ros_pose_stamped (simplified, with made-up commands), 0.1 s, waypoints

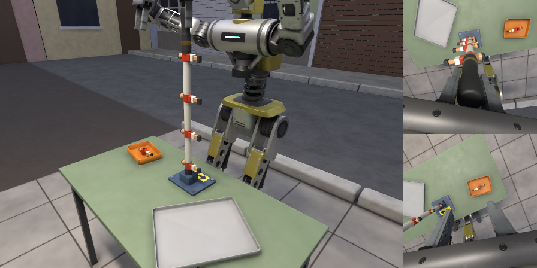R 343 -272 1212, 23 -5 -97, -17 -99 1, 55. L 333 2 1223, 0 0 -100, -35 -94 0, 31. Base. Camera 859 662 1224, -61 -68 -41, -75 67 1
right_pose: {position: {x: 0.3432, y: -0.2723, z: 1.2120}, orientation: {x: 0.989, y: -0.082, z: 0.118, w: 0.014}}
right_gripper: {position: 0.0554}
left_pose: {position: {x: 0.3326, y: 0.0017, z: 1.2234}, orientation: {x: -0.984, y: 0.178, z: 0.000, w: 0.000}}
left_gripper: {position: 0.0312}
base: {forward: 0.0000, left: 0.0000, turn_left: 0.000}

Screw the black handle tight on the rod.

right_pose: {position: {x: 0.3437, y: -0.2737, z: 1.2118}, orientation: {x: 0.990, y: -0.085, z: 0.114, w: 0.008}}
left_pose: {position: {x: 0.3342, y: -0.0007, z: 1.2232}, orientation: {x: -0.919, y: 0.395, z: 0.000, w: 0.000}}
left_gripper: {position: 0.0263}
base: {forward: 0.0004, left: -0.0001, turn_left: -0.001}
